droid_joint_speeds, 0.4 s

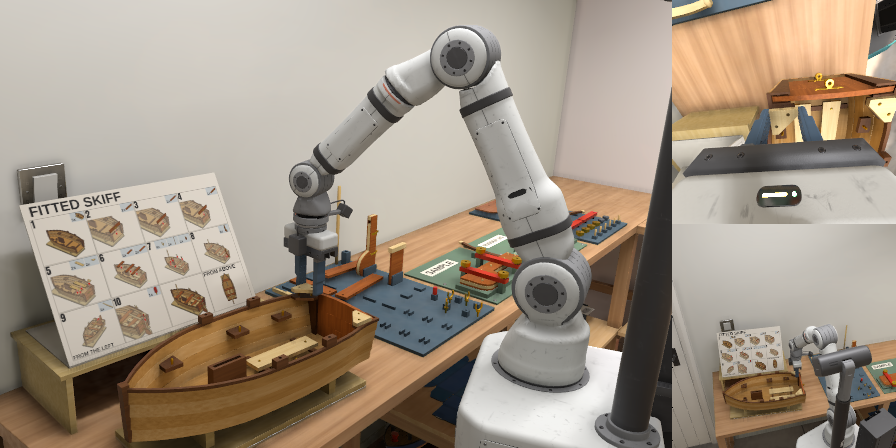R joints 6 22 115 0 43 -72, 521 -51 169, 0 0 -100, -91 42 0, 39. Torso joints 528. Camera 46 1097 698, 33 -89 -30, -93 -36 4

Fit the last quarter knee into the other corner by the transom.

[0.00, 0.04, 0.02, 0.00, -0.06, 0.00, 0.99, 0.000]
